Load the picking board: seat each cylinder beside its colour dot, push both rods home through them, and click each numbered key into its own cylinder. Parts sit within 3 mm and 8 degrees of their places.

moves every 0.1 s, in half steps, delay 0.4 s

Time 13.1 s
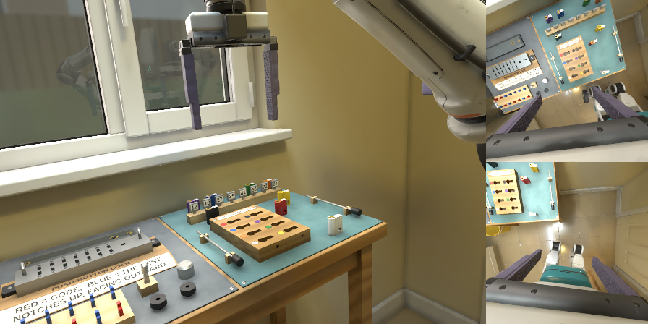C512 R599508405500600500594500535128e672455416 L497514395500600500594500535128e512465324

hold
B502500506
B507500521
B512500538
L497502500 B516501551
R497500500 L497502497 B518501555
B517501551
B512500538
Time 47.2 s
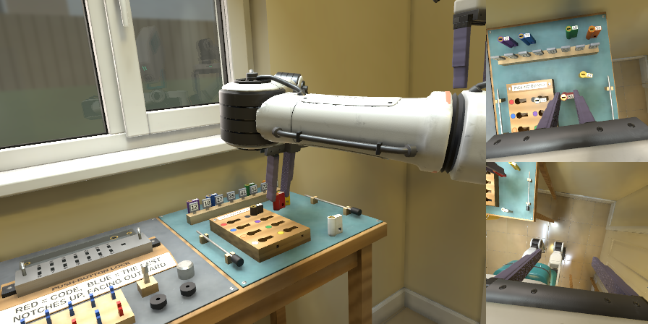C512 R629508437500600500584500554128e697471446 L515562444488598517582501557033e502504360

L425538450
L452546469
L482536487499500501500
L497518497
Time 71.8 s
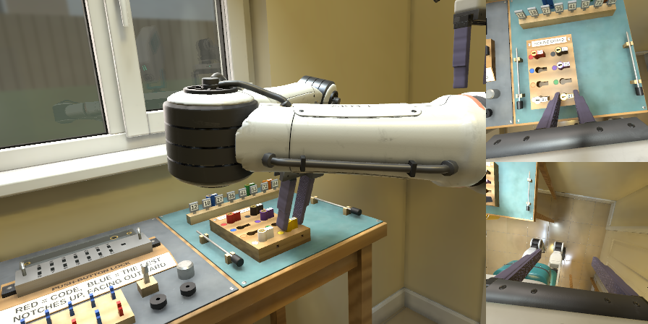C512 R629508437500600500584500554128e697471446 L519569410483595525583500556033e493508330

hold
hold
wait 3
L499494501
L496474507
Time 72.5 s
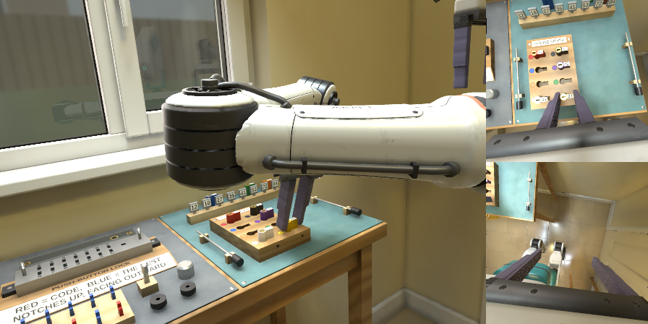C512 R629508437500600500584500554128e697471446 L519569410483595525583500556046e492509329

L490450516501500501500
L472440537503500503500
L452444559506500503500
L440462576507500504500
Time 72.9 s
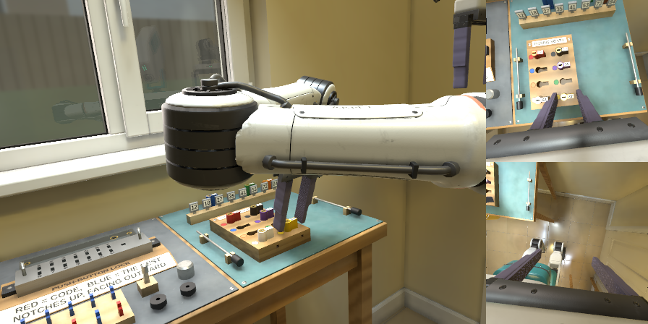C512 R629508437500600500584500554128e697471446 L519568410483595525583500556048e493509329

L435478585508500506500e508490540
L432492587510500507500e508496540
L430500586510500507500e510502544
L430510586510500507500
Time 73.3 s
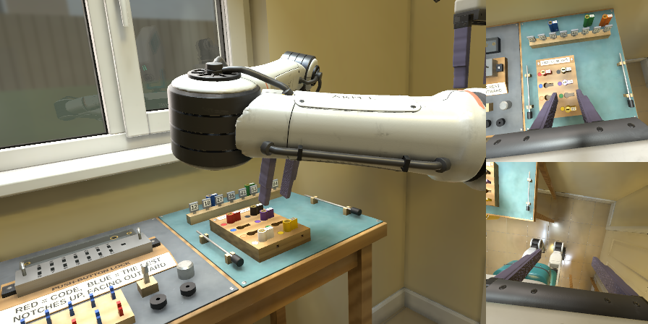C512 R629508437500600500584500554128e697471446 L509556423481594528583500556048e494505335

L430516586511500509500
L430522586510500507500
L433524586510500507500
L435528585508500506500
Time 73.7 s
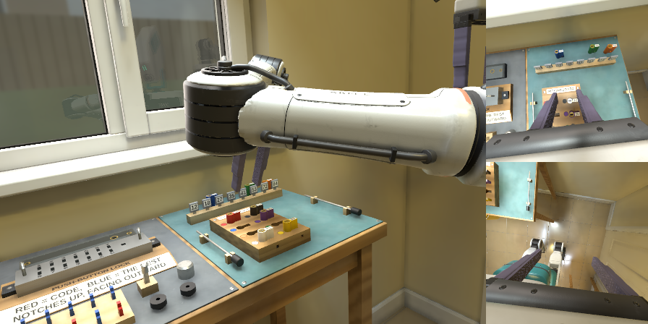C512 R629508437500600500584500554128e697471446 L496555439478592533583500556048e495504343

L437532579508500506500
L455526556
L474520531
L489510514
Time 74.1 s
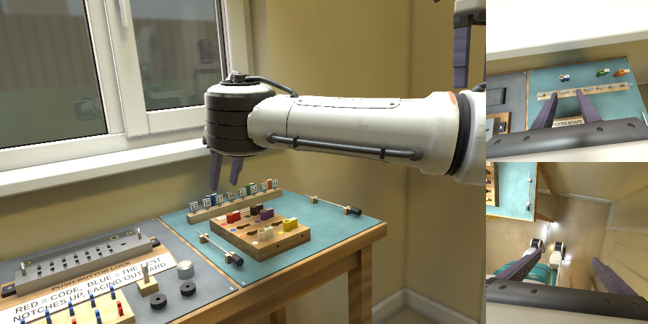C512 R629508437500600500584500554128e697471446 L480560460474588539583500556048e501508359

hold
L499500501
hold
hold
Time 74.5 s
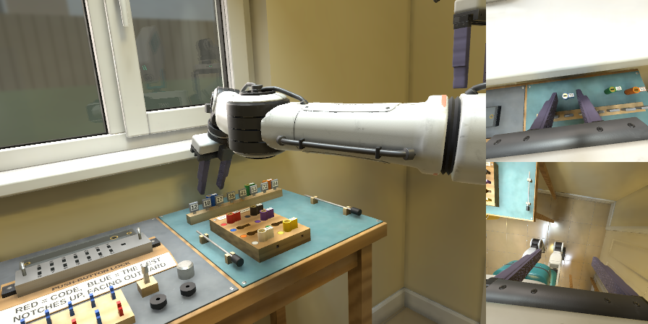C512 R629508437500600500584500554128e697471446 L473564468473587541583500556048e505511366

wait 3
L500506500
L501514501501502501500
L501528501
L501536499500502500500
L501526499
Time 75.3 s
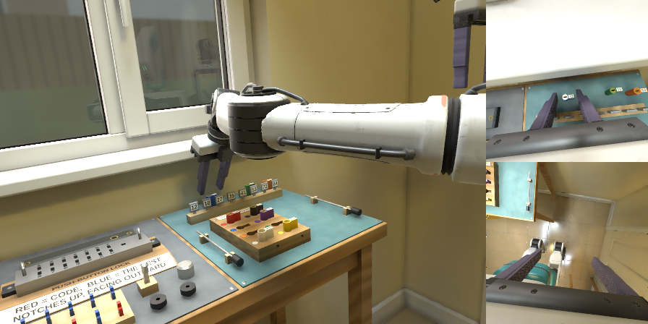C512 R629508437500600500584500554128e697471446 L473565468472587541583500556048e506511367

hold
hold
L501500501500500500460
L500500500500500500460
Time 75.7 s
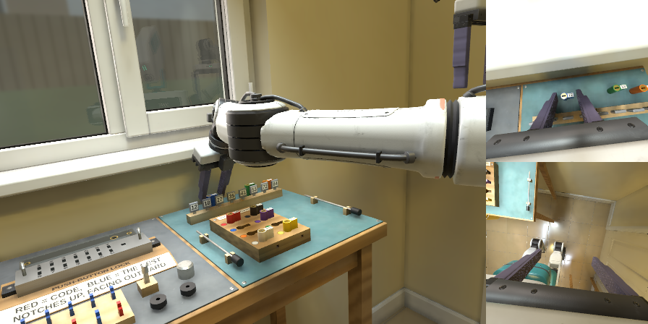C512 R629508437500600500584500554128e697471446 L473571468473586542584500555048e505514366

L500500500500500500460
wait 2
L500500500500500500468
L500494500
L503466494
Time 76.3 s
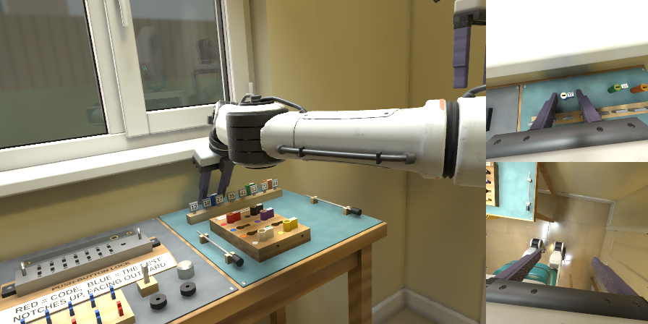C512 R629508437500600500584500554128e697471446 L473571468472586542584500555042e505514366

L507434484
L517418460499500501500
L526420438
L534436421499500501500
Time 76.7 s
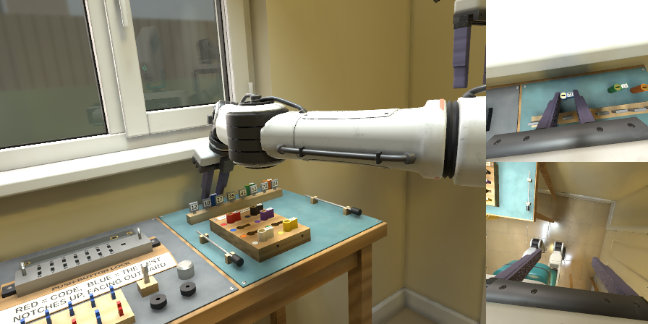C512 R629508437500600500584500554128e697471446 L473570468473587542584500555033e505513365

L539454408499500501500
L541472403
L543488398497500500500
L544506397496500501500
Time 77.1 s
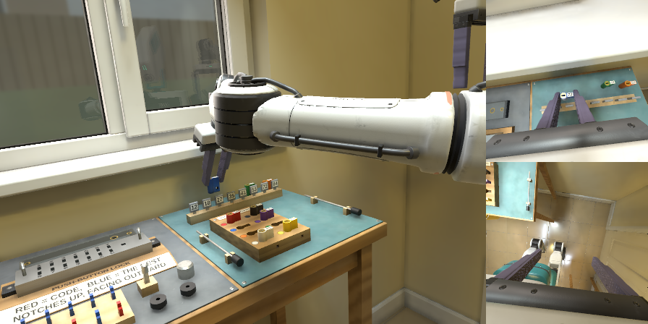C512 R629508437500600500584500554128e697471446 L478553458471586542584501555033e499505353

L543524401e488506417
L537546412497500500500
L531564427
L520560455
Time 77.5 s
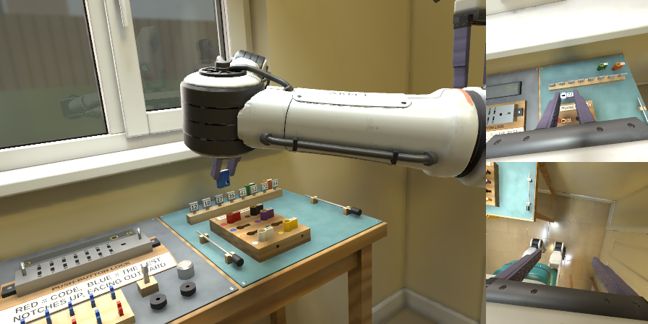C512 R629508437500600500584500554128e697471446 L487548437470586541583503555033e494505334

L509542483
L503520497
L501506499
hold
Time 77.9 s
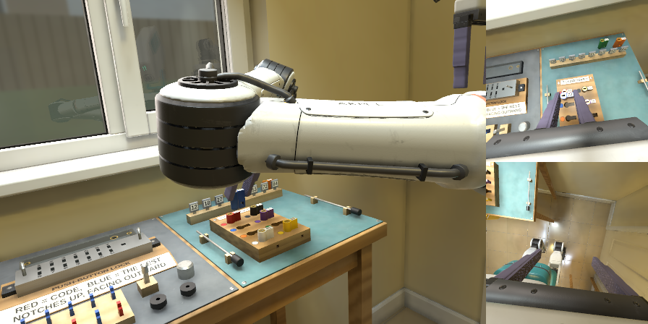C512 R629508437500600500584500554128e697471446 L494557421469586541583504555033e492508322

hold
hold
hold
hold
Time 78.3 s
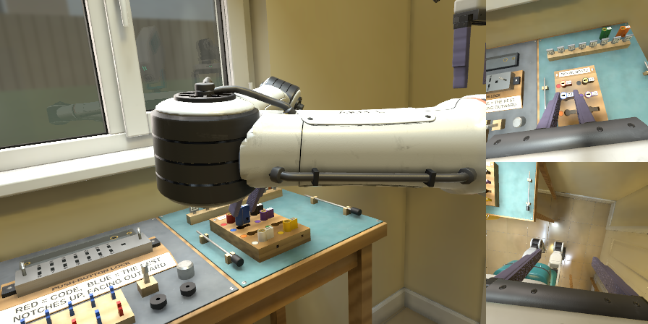C512 R629508437500600500584500554128e697471446 L495563418469586540583504555033e492510320

L500500500
L499506501
L500524500
L500540500
L499532499503498497500
L499514499506498494500
L500502500504500496500
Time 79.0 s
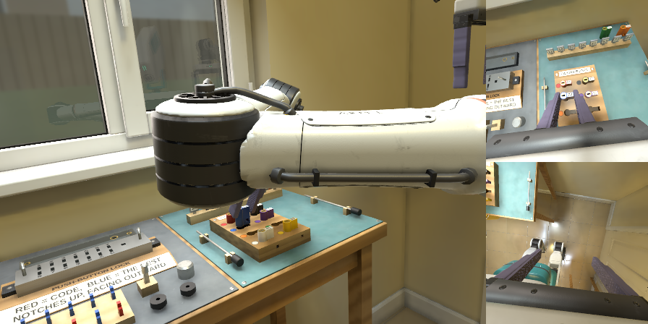C512 R629508437500600500584500554128e697471446 L495564418470586540583504555033e492510320

L500502500
hold
hold
L500502500499500499515
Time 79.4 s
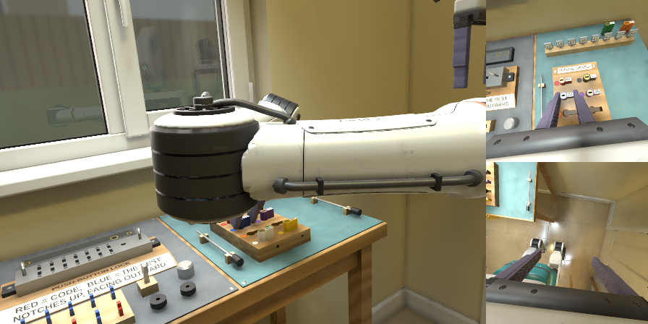C512 R629508437500600500584500554128e697471446 L495569418472586542583500556033e492513318

hold
hold
hold
hold
hold
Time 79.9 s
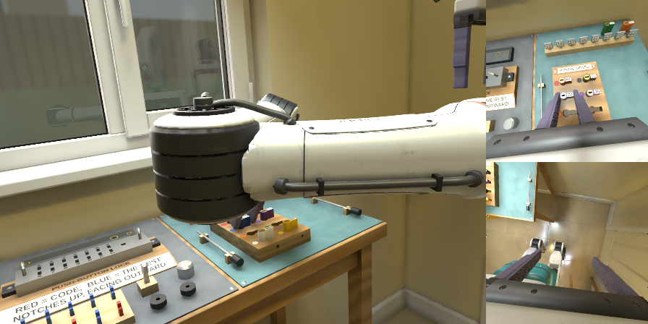C512 R629508437500600500584500554128e697471446 L495569418472586542583500556033e492512318

L500490500
L500472500
L501458510
L501452527501500501500
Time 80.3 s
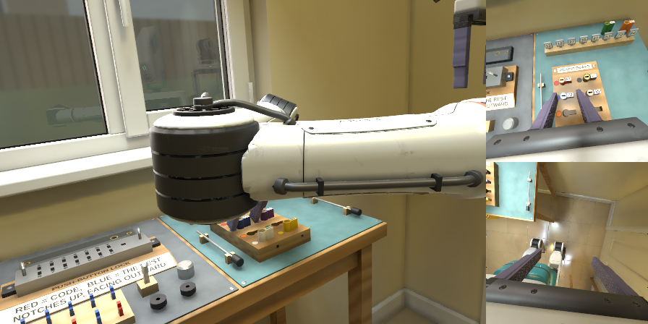C512 R629508437500600500584500554128e697471446 L495569418472586542583500555048e492513318

L504458555
L507470586503498503500e505476582
L508484605
L508494610506498503500
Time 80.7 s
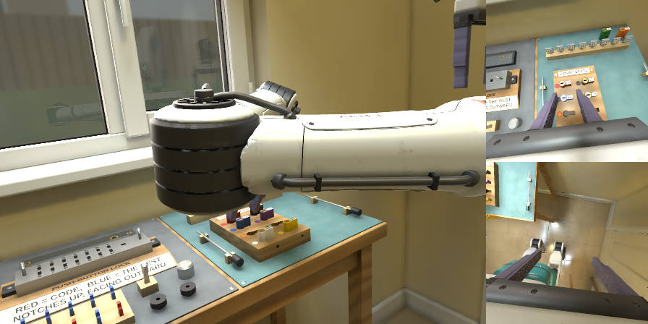C512 R629508437500600500584500554128e697471446 L495561421472586542583500556048e492510321

L510502612506496503500
L510506612507496504500
L510510612507498504500
L507514612507498504500
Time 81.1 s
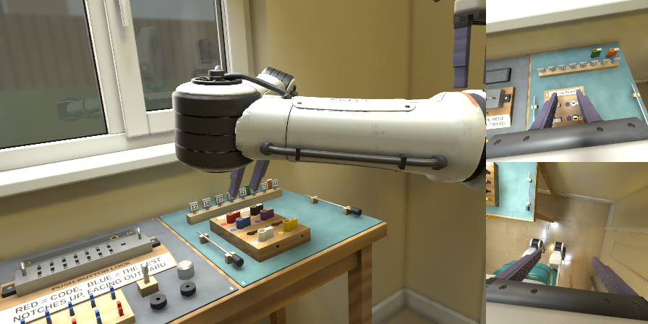C512 R629508437500600500584500554128e697471446 L496557442470585543582500557048e495506341

L508518610506498503500
L508522610504498504500
L505522591504498504500
L504520558
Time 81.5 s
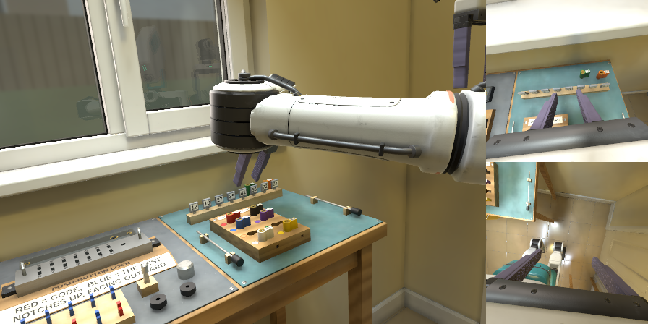C512 R629508437500600500584500554128e697471446 L498559466467583546581500559048e503507363

L498512530
L499506510503500500500
L499502501
hold
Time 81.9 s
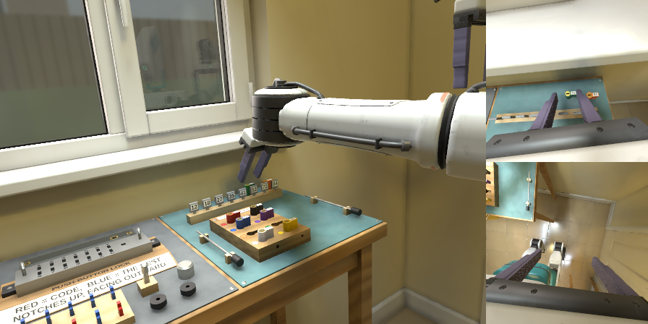C512 R629508437500600500584500554128e697471446 L500563485465581546580501560048e516510379

hold
hold
hold
hold
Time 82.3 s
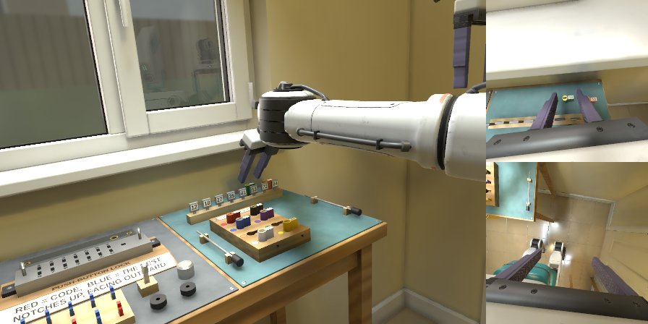C512 R629508437500600500584500554128e697471446 L500564487465581547580500560048e517511380

L500506500500502500500
L500514500500504500500
L500528500
L500538500
L500528500
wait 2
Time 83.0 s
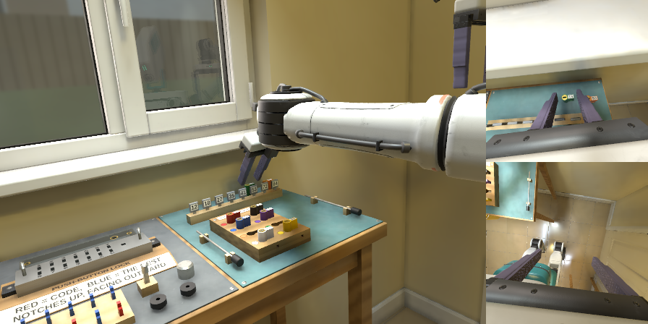C512 R629508437500600500584500554128e697471446 L500566487466581548581500558048e517512380

L500500500
hold
L500500500500500500460
L500500500500500500460
L500500500500500500460
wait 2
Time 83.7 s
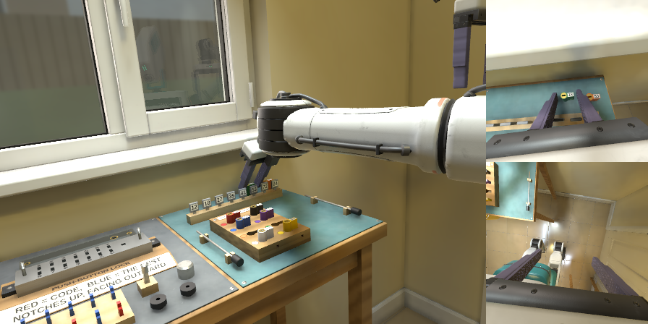C512 R629508437500600500584500554128e697471446 L500571487466581548581500558048e516514379

L500500500500500500468
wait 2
L500482500
L500454500
L503426486
L509416460499500501500
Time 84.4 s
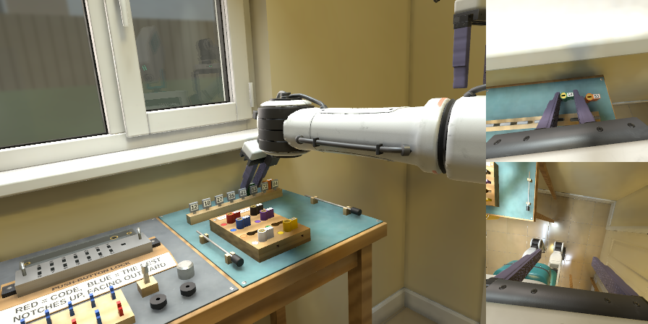C512 R629508437500600500584500554128e697471446 L500571487466581548581500558033e516514380

L513426434
L517448412499502501500
L520470398
L522484391499502501500
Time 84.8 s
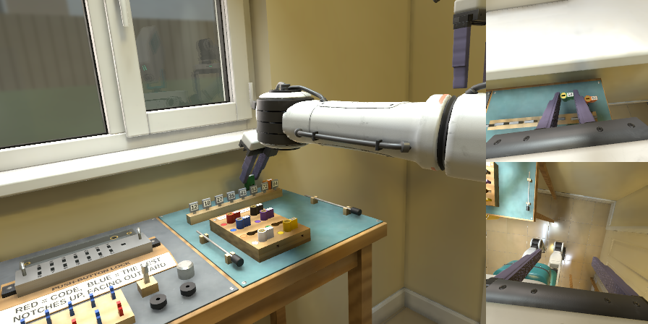C512 R629508437500600500584500554128e697471446 L500562486466581548581500558033e516510378

L522494391
L522502391497502500500
L523510390496502501500
L523518390496502501500
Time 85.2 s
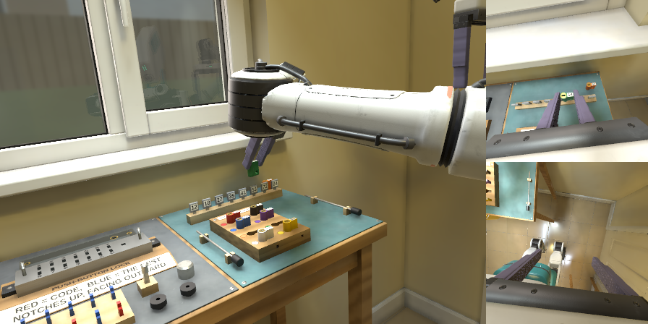C512 R629508437500600500584500554128e697471446 L504549465465580548582501557033e502503359

L522528394
L520540398497502500500
L516548414
L512550443497500500500
